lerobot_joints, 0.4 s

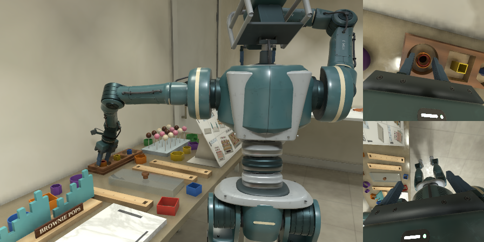R joints 141 15 -90 94 -39 98 -97, 288 2 501, 0 0 -100, 0 -100 0, 110. L joints 84 91 -121 72 -101 42 64, 306 732 43, 12 36 -92, 95 -33 0, 45. Torso joints 479. Base. Camera -909 113 527, 96 17 -21, 17 -99 -2
{"right_j1.pos": 141.1, "right_j2.pos": 14.8, "right_j3.pos": -90.0, "right_j4.pos": 94.2, "right_j5.pos": -39.4, "right_j6.pos": 98.2, "right_j7.pos": -96.7, "right_grip.pos": 100, "left_j1.pos": 84.1, "left_j2.pos": 91.1, "left_j3.pos": -121.1, "left_j4.pos": 71.7, "left_j5.pos": -101.2, "left_j6.pos": 42.3, "left_j7.pos": 63.9, "left_grip.pos": 41, "t1.pos": 478.7, "forward.pos": 0.0, "left.pos": 0.0, "turn_left.pos": 0.0}

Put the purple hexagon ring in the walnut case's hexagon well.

{"right_j1.pos": 141.1, "right_j2.pos": 14.8, "right_j3.pos": -90.0, "right_j4.pos": 94.2, "right_j5.pos": -39.4, "right_j6.pos": 98.2, "right_j7.pos": -96.6, "right_grip.pos": 100, "left_j1.pos": 87.4, "left_j2.pos": 98.9, "left_j3.pos": -113.7, "left_j4.pos": 76.8, "left_j5.pos": -103.4, "left_j6.pos": 51.4, "left_j7.pos": 58.2, "left_grip.pos": 43, "t1.pos": 478.7, "forward.pos": 0.3, "left.pos": -0.1, "turn_left.pos": 0.0}
